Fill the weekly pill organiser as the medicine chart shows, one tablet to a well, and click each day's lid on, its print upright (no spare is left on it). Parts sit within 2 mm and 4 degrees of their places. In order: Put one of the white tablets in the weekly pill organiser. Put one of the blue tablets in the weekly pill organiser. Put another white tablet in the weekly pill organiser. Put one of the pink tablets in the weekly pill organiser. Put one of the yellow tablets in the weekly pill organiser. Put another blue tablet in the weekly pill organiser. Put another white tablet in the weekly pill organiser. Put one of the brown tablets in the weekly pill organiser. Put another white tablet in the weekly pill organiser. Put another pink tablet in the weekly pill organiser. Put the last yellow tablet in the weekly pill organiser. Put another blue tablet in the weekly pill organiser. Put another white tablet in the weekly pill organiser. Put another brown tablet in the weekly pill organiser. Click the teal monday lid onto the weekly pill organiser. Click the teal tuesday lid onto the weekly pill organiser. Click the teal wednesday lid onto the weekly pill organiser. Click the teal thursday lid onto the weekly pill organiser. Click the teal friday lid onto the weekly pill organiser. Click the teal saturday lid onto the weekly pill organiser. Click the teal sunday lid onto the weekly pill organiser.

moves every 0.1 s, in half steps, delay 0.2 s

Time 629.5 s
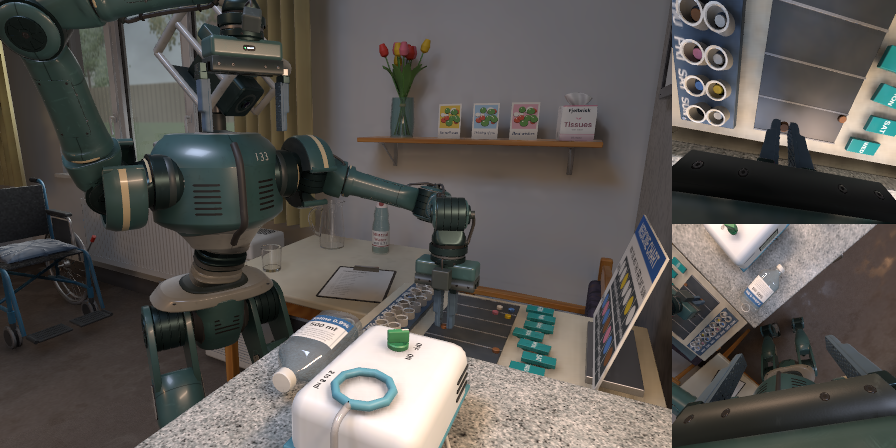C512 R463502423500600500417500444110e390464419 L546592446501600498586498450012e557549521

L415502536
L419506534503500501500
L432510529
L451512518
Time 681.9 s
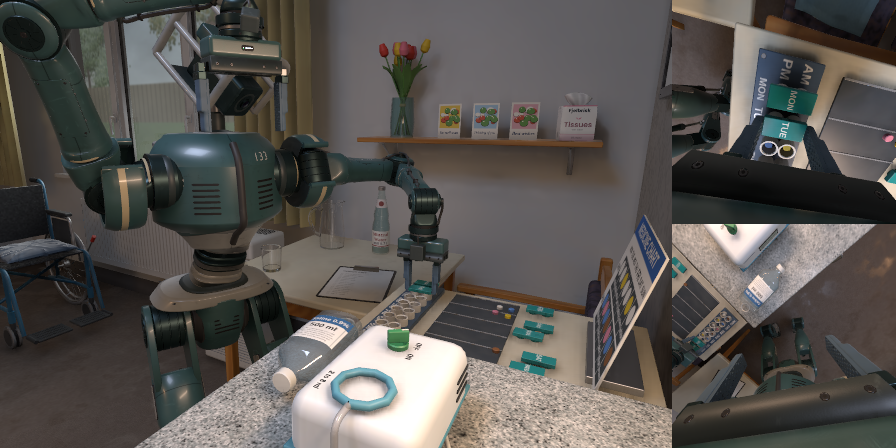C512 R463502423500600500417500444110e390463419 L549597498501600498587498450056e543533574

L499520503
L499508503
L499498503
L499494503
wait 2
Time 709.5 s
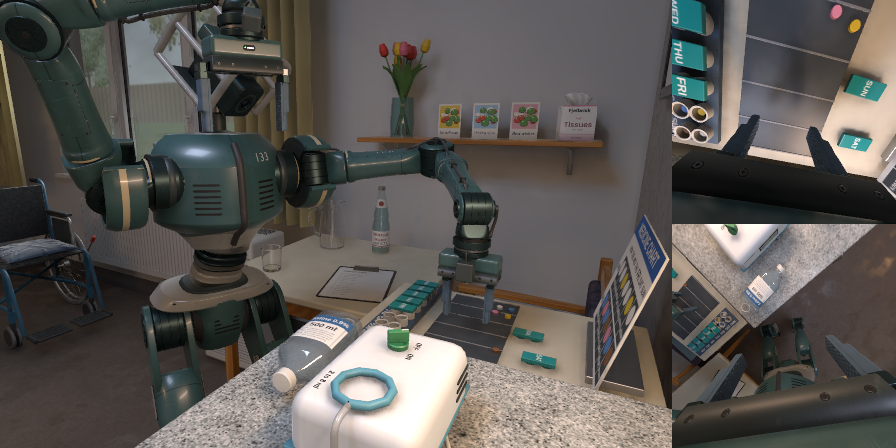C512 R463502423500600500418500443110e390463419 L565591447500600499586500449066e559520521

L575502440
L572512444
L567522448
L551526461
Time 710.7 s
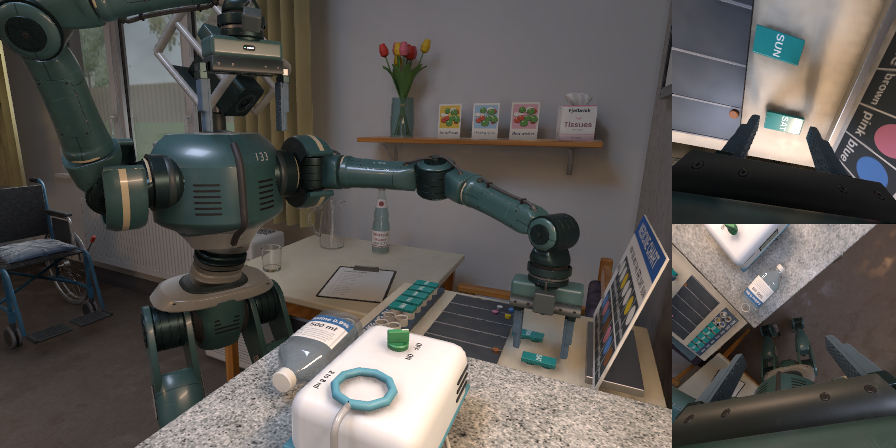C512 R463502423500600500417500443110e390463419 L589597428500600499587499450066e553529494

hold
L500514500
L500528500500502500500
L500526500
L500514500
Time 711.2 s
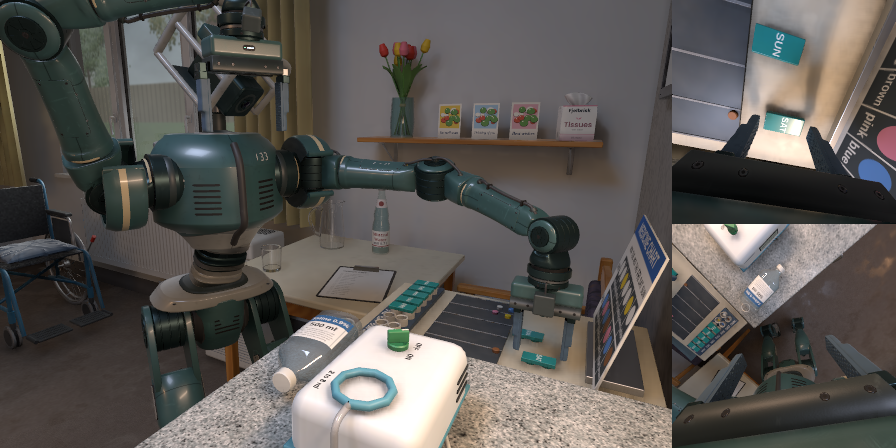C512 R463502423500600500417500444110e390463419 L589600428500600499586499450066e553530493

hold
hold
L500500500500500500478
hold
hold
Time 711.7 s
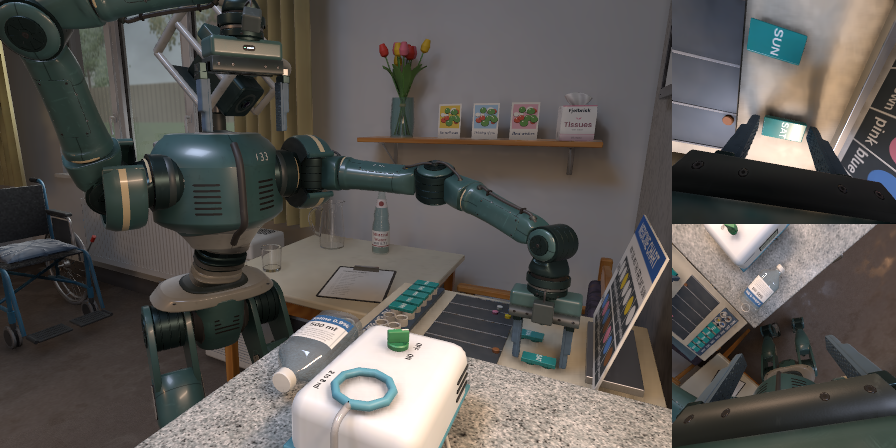C512 R463502423500600500417500444110e390463419 L589601428500600499586499449066e553531493

hold
L500496500
L498474501e504478505
L493450503
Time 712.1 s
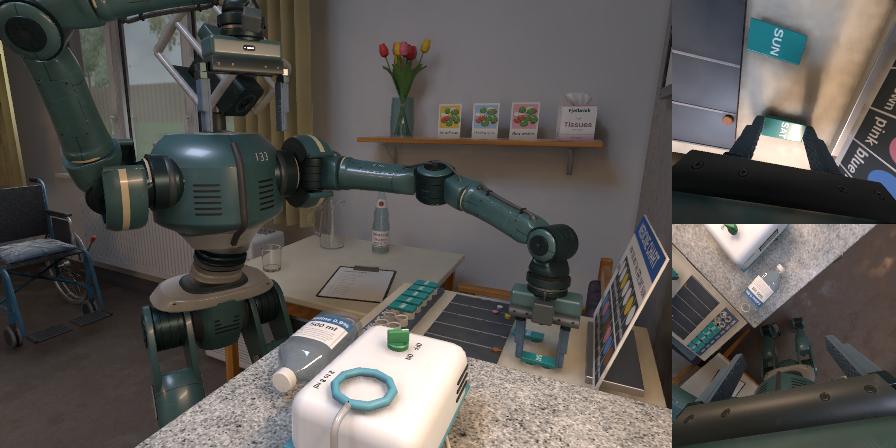C512 R463502423500600500417500444110e390463419 L589601428500600499586499449055e553531493

L473448513
L451462529
L429480543
L413492552
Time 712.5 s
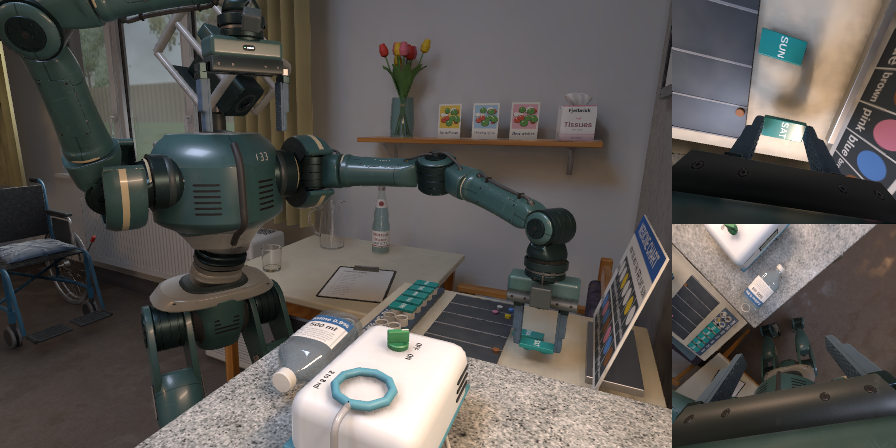C512 R463502423500600500417500444110e390463419 L586594430500600499586499449055e554526497

L406498555e513480573
L404498555e508482566
L404500555e505490559
L405500557e503496553
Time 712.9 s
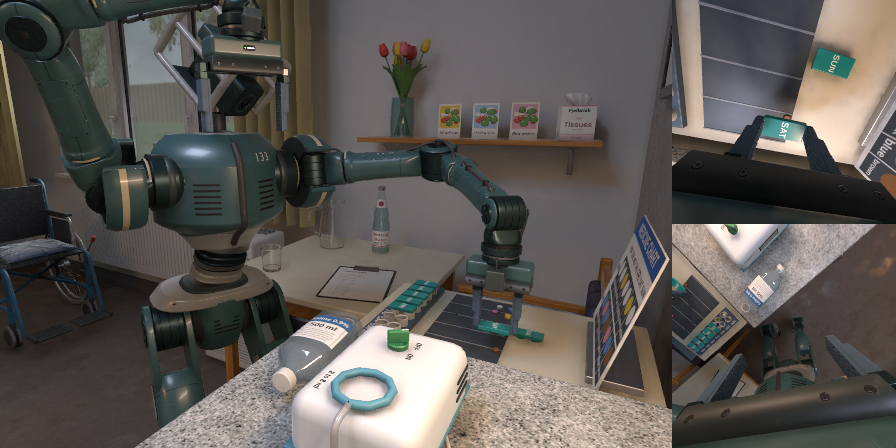C512 R463502423500600500418500443110e390463419 L569591440501600499586498449055e558520514

L405500557e501498549
L404500555e500498541
L407506552500500500500e500502530
L414510549e500502526
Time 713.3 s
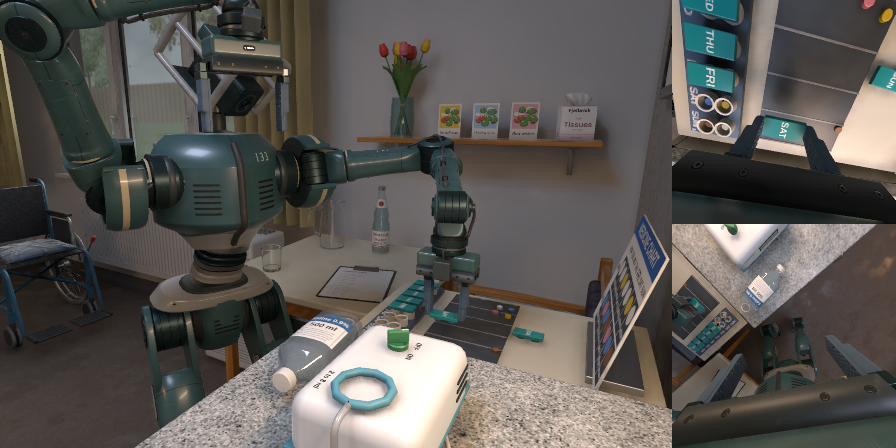C512 R463502423500600500417500444110e390464419 L546591454501600498586498449055e559519528

L436514538
L460512523
L481508512
hold
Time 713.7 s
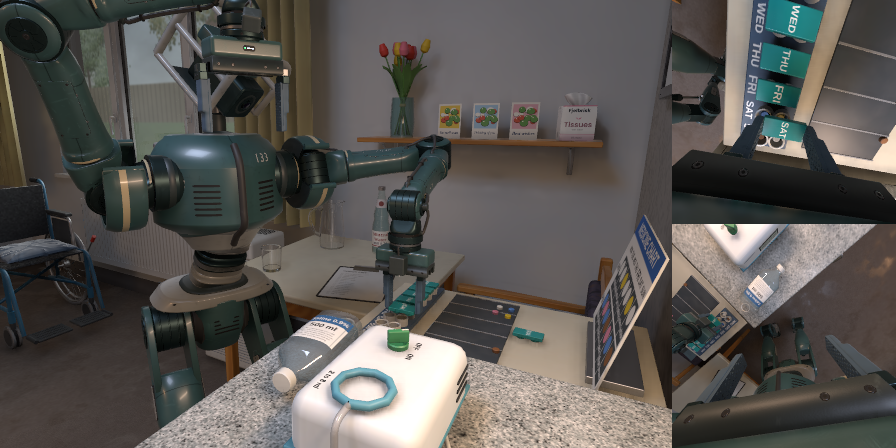C512 R463502423500600500417500443110e391464419 L530593463501600498586498449055e559520531

hold
hold
hold
L500506500
L501512502
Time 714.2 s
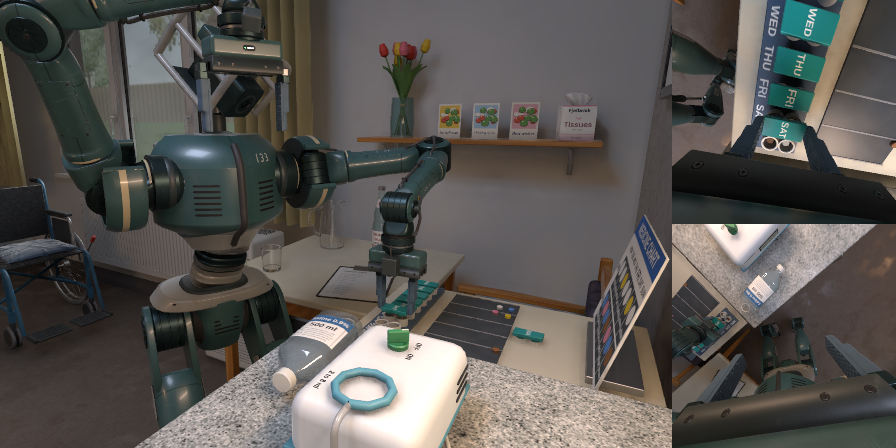C512 R463502423500600500417500443110e391464419 L529594464501600499586499449055e559520531

L501514502
L501512502
L500516500
L500522500
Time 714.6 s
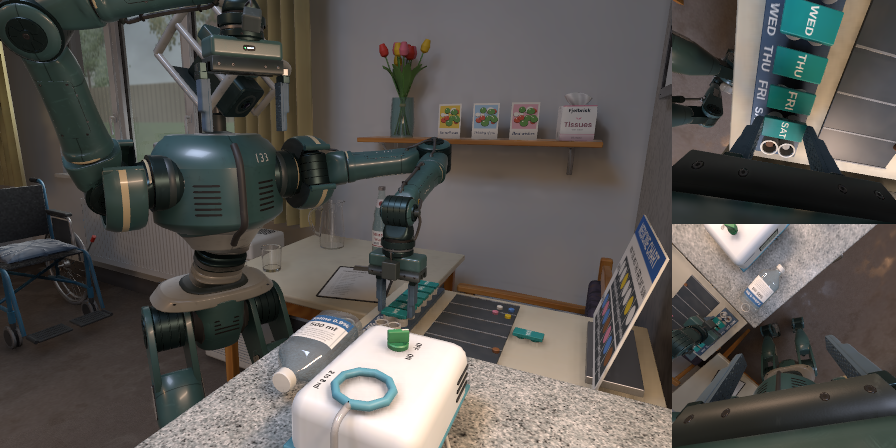C512 R463502423500600500417500443110e391464419 L529596465501600499586499449055e559521531

L500526500
L501528502
hold
hold
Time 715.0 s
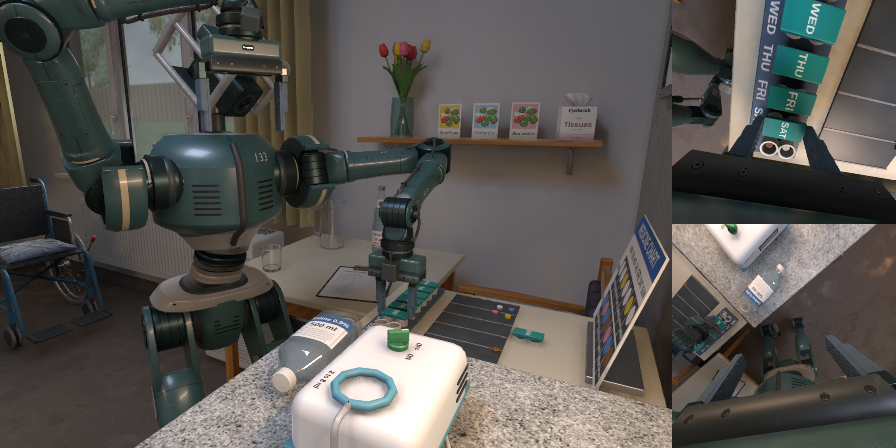C512 R463502423500600500418500443110e390464419 L529597464501600498586498450056e559521531

hold
L501510502
L501498502
L501494502
hold
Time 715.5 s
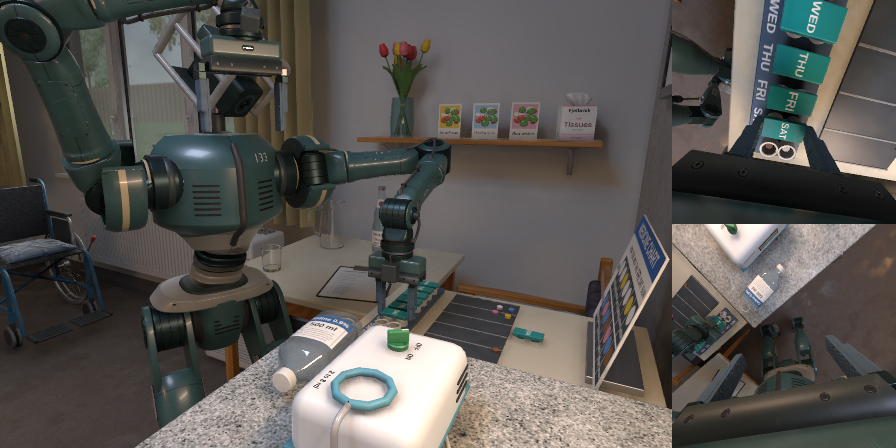C512 R463502423500600500417500444110e390464419 L529597464501600498586498450055e559521531

hold
hold
L501494502501500502511
hold
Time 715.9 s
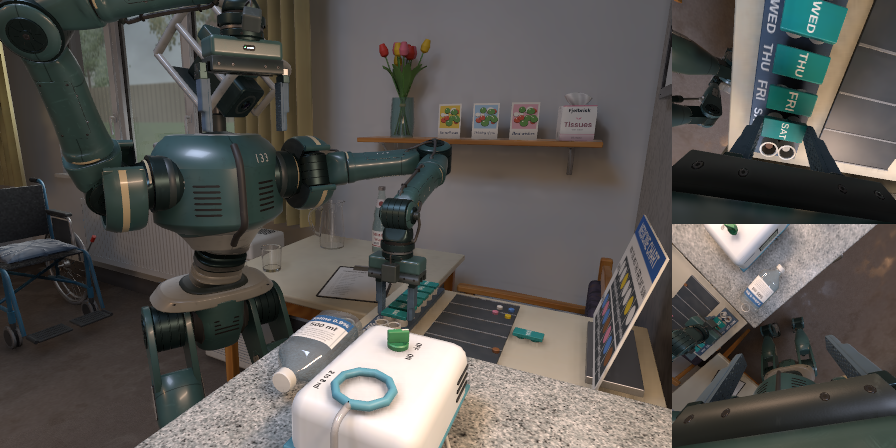C512 R463502422500600500417500443110e390464419 L529597464501600498586498450055e559521531

hold
hold
L501500497
L502488499
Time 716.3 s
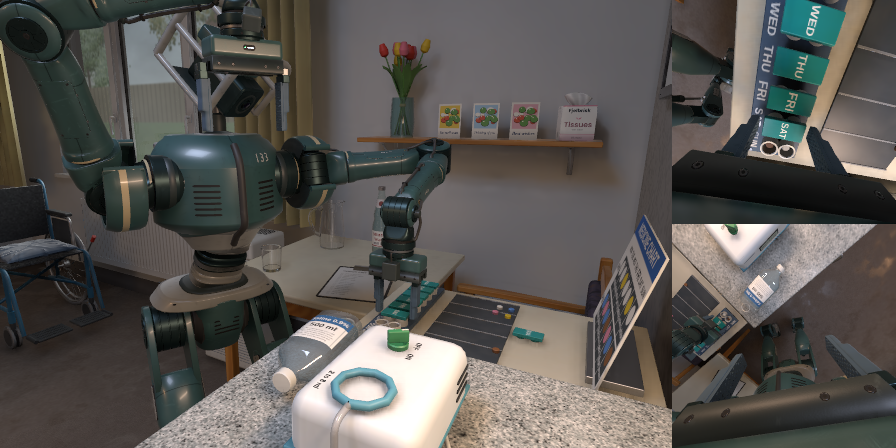C512 R463502423500600500418500443110e391464419 L529596465500600498586499450066e559521531

L508478499
L528476495
L554482490
L579492486500502500500e498494512
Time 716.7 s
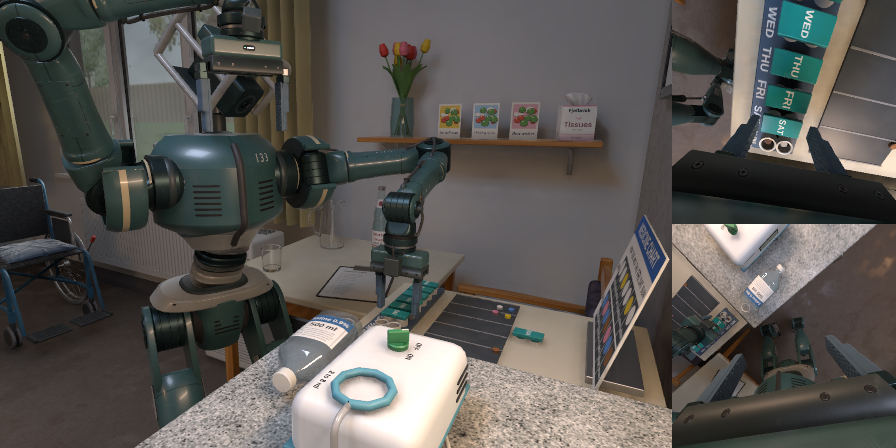C512 R463502423500600500417500444110e391464419 L531593464500600498586499449066e559521532

L595498484
L601500482500502500500
L602502483
L603502483499502498500
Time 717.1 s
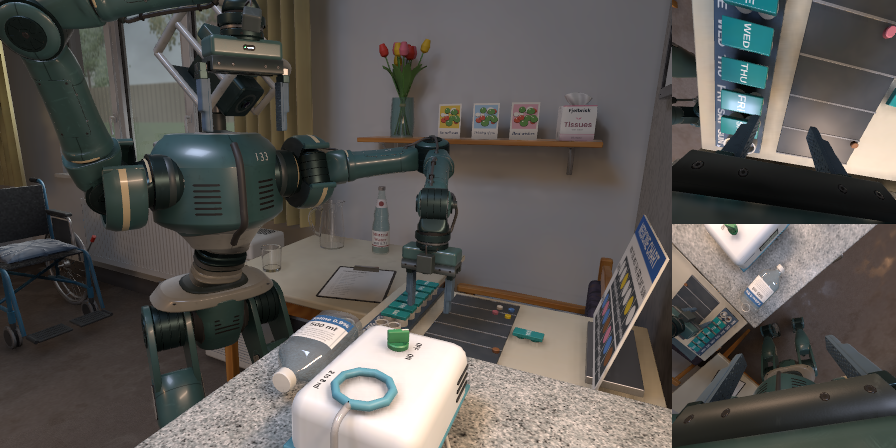C512 R463502423500600500417500444110e390463419 L548591461500600498586499449066e559520535

L603502483499504498500
L605502482
L603502481e502498458
L599512482501502497500
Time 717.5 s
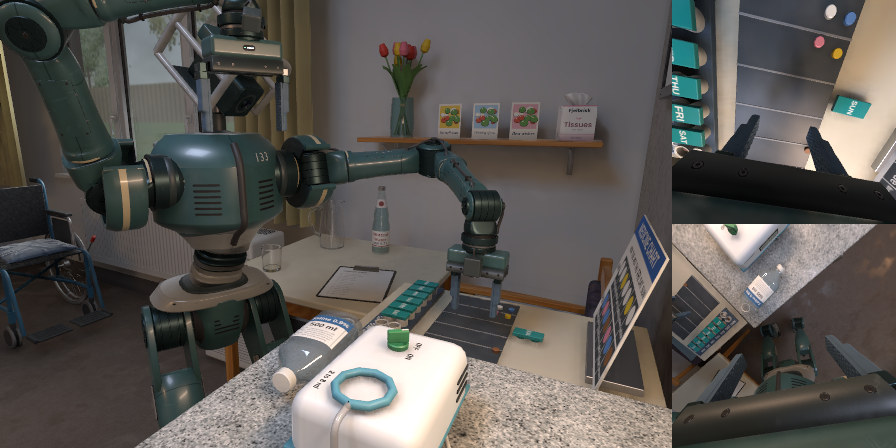C512 R463502423500600500417500444110e390464419 L573592457500600498585499447066e559521530

L591520484
L569526488
L544524492500502500500
L521516498
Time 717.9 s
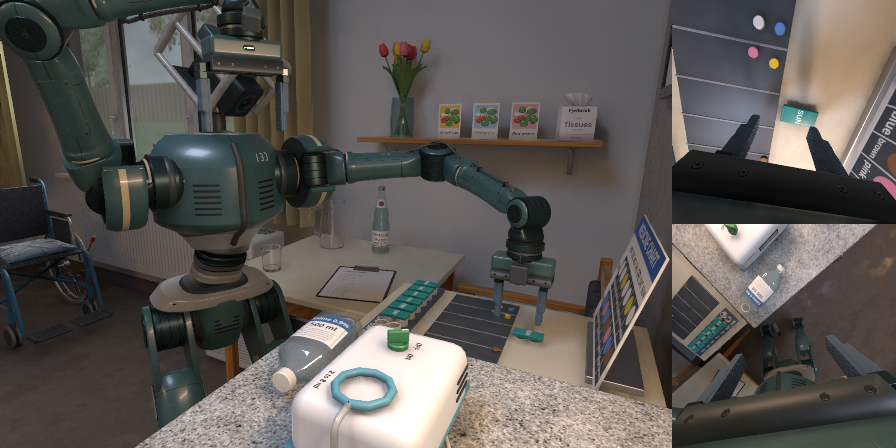C512 R463502423500600500417500444110e390464419 L592595453500600499584499446066e559523519

L506506500499500498500
hold
hold
hold
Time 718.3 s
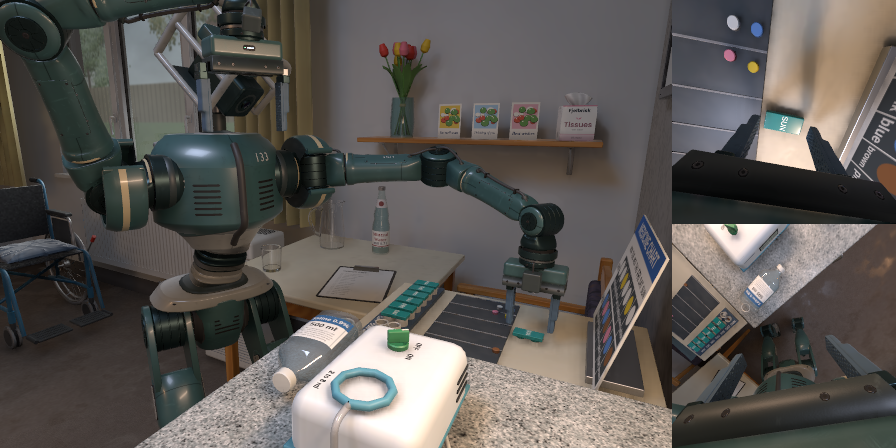C512 R463502423500600500417500444110e390464419 L595597453500600498584499445066e559525517

L500516500
L500528500
L499526498
L499514498
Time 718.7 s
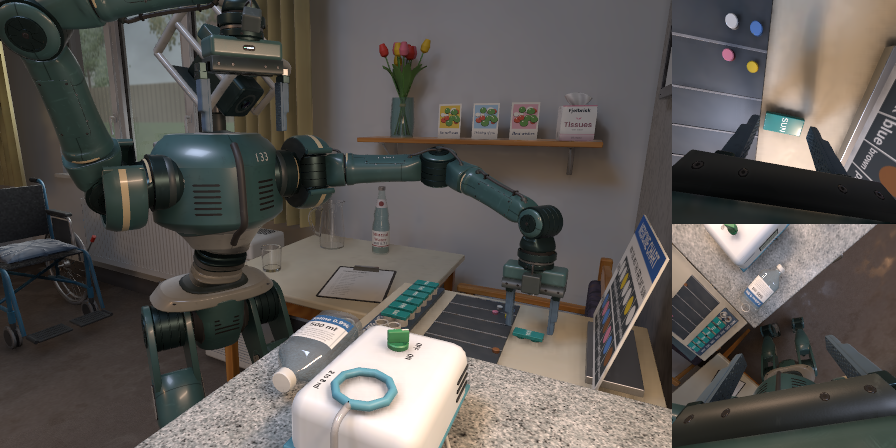C512 R463502423500600500417500444110e390464419 L595599453500600498584499445066e559525517

hold
hold
L500500500500500500478
hold
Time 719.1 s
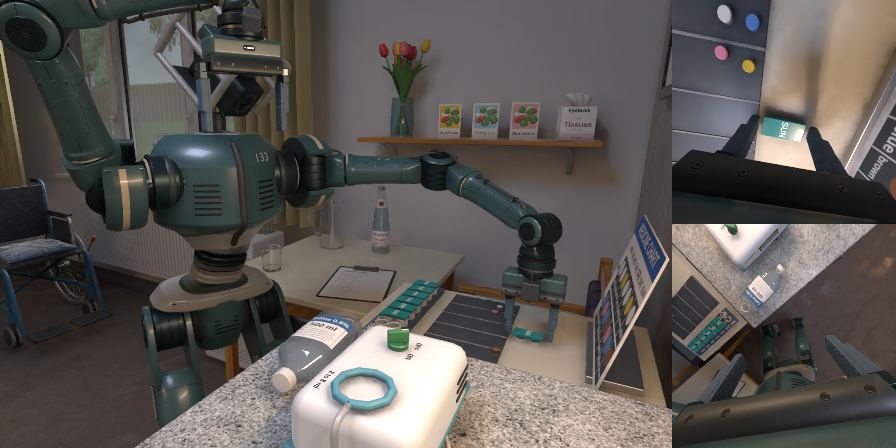C512 R463502423500600500417500444110e390464419 L595602452500600498584499446066e559527517

hold
hold
L500496500
L498474501
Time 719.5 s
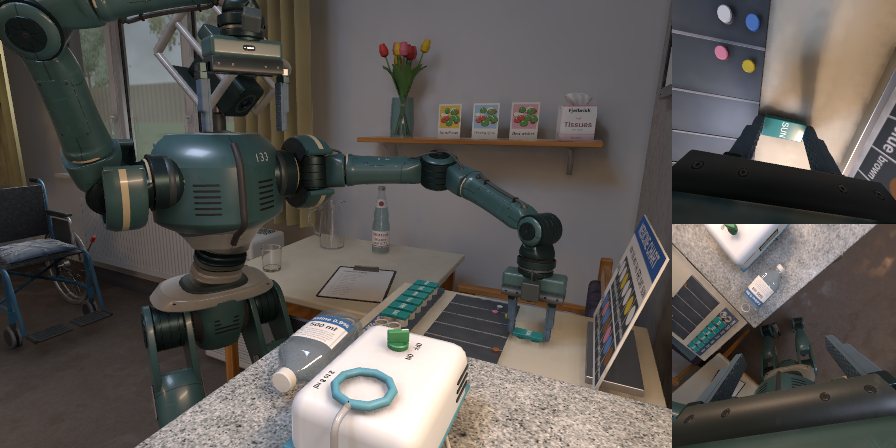C512 R463502423500600500417500443110e390464419 L595602452500600498584499446055e559527517

L491450499
L468446501e500466522
L442460502e500468530
L416478502500498500500
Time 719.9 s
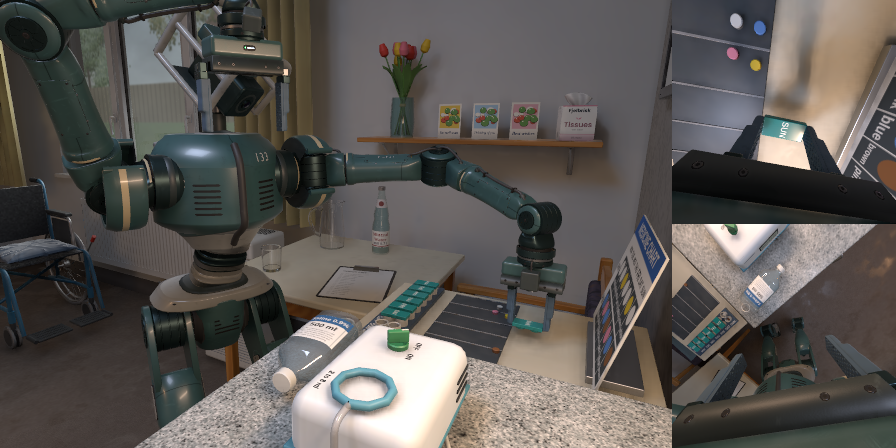C512 R463502423500600500417500444110e390464419 L593595452501600498584498446055e559525518

L399494503
L391500504501498502500
L389500503501498502500
L389500503
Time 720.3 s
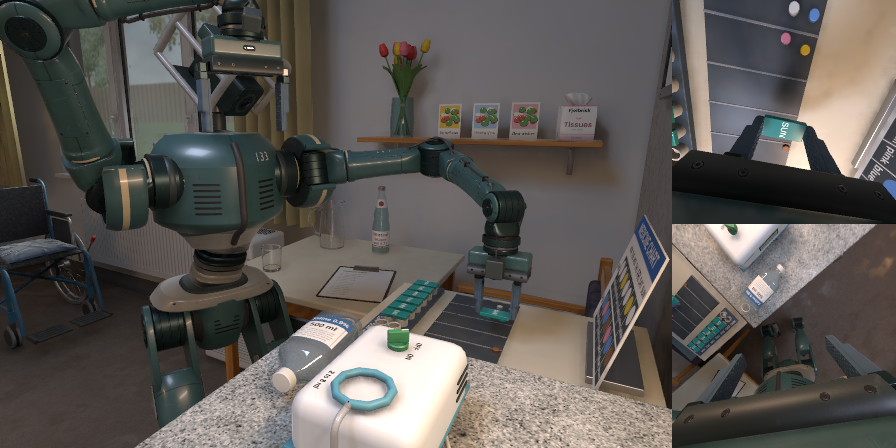C512 R463502423500600500417500444110e390463419 L574591453501600498584498446055e559520525

L389500503501498502500e499488503
L389498503499496503500
L390500503
L393506504500498500500
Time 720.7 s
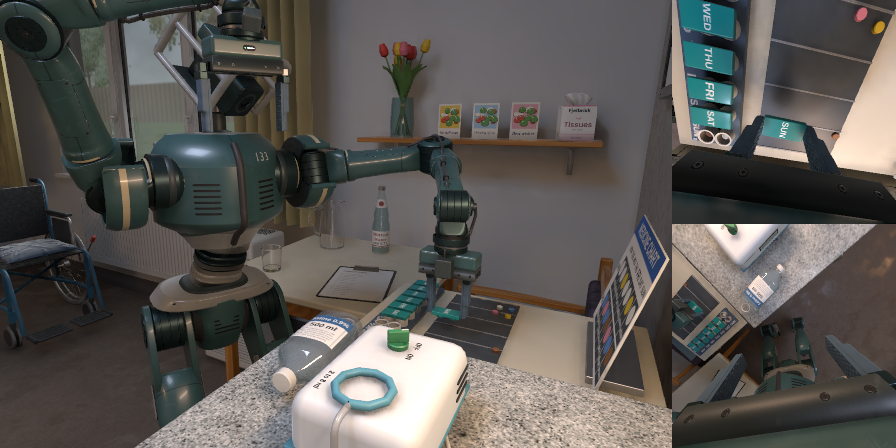C512 R463502423500600500417500444110e390463419 L550591454501600498585498448055e559519528

L402510504
L425512503
L452512500
L477508501499498503500
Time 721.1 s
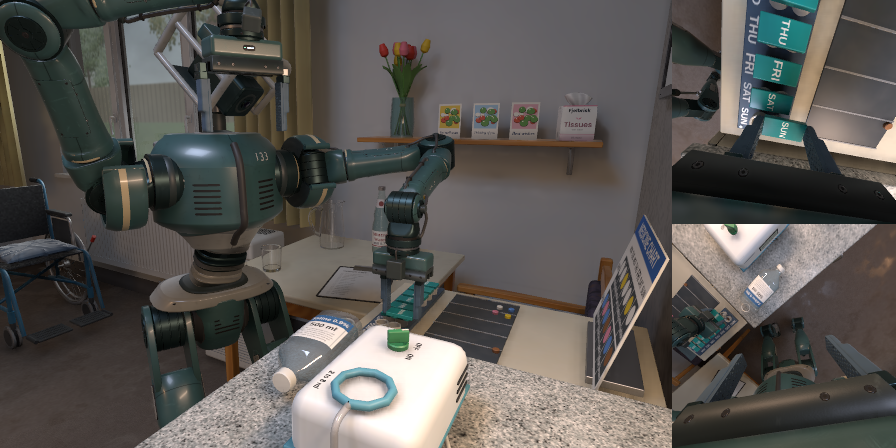C512 R463502423500600500417500444110e390463419 L527593456502600498586498449055e559518521

hold
L500500500
hold
hold
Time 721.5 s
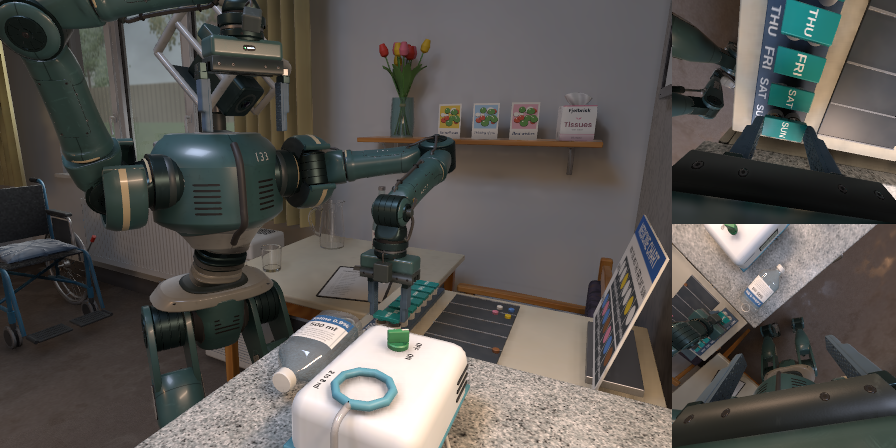C512 R463502423500600500417500443110e390463419 L524594456500600498587499450055e559519520

hold
L500506500
L500512500e499496492
L500514500502500499500e499496492
L500512500
